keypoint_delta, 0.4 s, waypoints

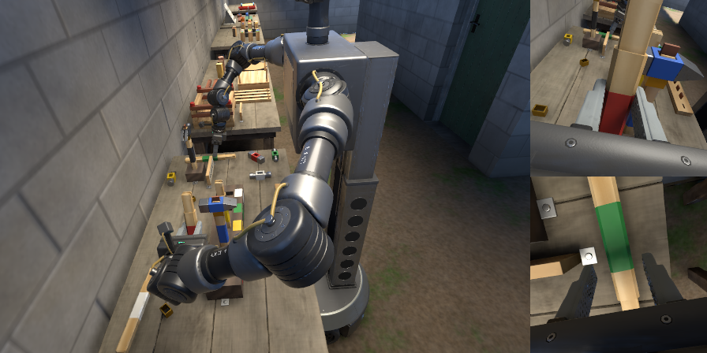R -299 766 1273, -26 96 -3, -10 0 99, 52. L -228 564 545, -4 24 97, 100 0 5, 29. Base. Camera 818, -3 59 80, 100 5 0

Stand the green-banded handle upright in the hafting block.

R500500500 L562536485470442505529442508 B500500500
